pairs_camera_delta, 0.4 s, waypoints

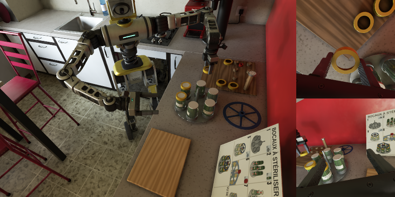R 34 23 822, 100 0 1, 1 73 -68, 95. L 375 -184 1106, 10 68 73, 11 72 -68, 57. Base. Camera 1725, -10 -68 -73

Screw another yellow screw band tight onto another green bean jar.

R: position x=+0 y=+0 z=+0 | L: position x=-40 y=+40 z=-65 rotation rx=-3.5 ry=-21.8 rz=-23.5 grip=-13 | base forward=+0 left=+0 turn_left=+0.0
